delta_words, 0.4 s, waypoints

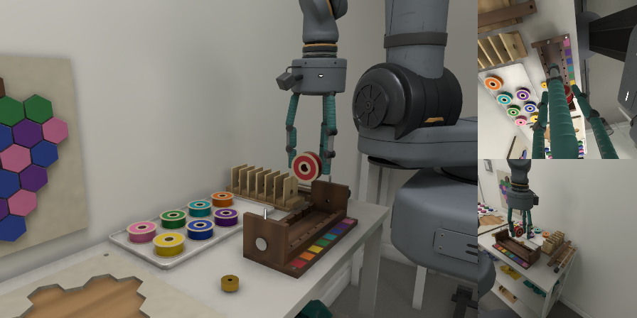R 150 161 652, 0 100 0, 99 0 -15, 68. Base. Camera 308, 0 23 97, 100 0 0

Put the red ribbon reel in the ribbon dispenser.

R left 76 down 27 near 95 tipaway 0 close 3 B500500500
